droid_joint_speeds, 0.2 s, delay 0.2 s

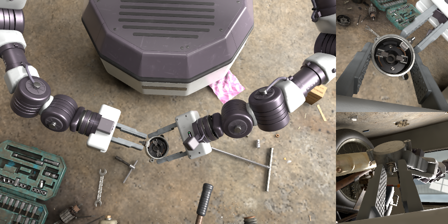R joints 19 39 -38 97 -42 15 28, 464 -39 207, 24 94 -26, -97 24 -4, 20. L joints 36 40 -64 103 -29 -5 -125, 474 -13 193, 27 -84 -47, -91 -37 15, 59. Torso joints 93. Camera 609 26 943, -30 -1 -95, -5 100 0

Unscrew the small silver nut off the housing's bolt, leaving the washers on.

[0.00, 0.00, 0.00, 0.00, 0.00, 0.00, 0.00, 0.80, 0.00, 0.00, 0.00, 0.00, 0.00, 0.00, 0.00, 0.52, 0.000]
